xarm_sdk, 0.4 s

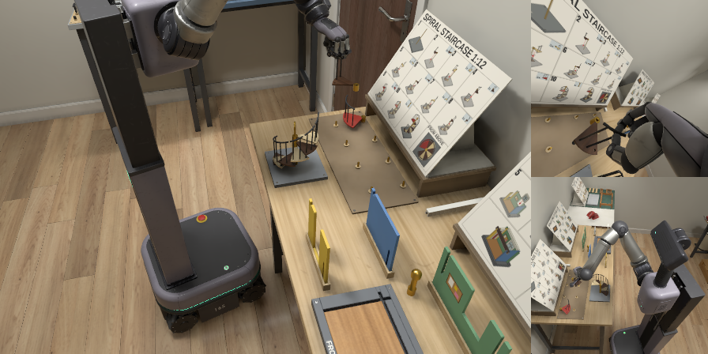R 447 -268 287, 1 -17 -99, 30 -94 16, 0, tips 15 31 90, 17 43 91, 5 38 53, -9 36 46. Base. Camera -174 -1185 856, 29 69 -67, 90 -43 -5
arm.set_servo_cartesian([446.5, -268.4, 287.1, 170.6, 2.4, 17.5])
arm.set_gripper_position(0)
arm.move_thumb(14.6, 31.4, 89.9)
arm.move_index(16.8, 42.9, 91.2)
arm.move_middle(5.1, 38.0, 52.9)
arm.move_ring(-8.9, 35.9, 46.4)
base.move(0.0, 0.0, 0.0)

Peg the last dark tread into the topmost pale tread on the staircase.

arm.set_servo_cartesian([425.4, -257.4, 294.8, 170.4, 2.7, -10.1])
arm.move_thumb(15.5, 35.3, 88.2)
arm.move_index(17.0, 38.6, 88.5)
arm.move_middle(5.0, 38.0, 52.8)
arm.move_ring(-9.0, 36.0, 46.4)
base.move(-0.1, 0.0, 0.0)
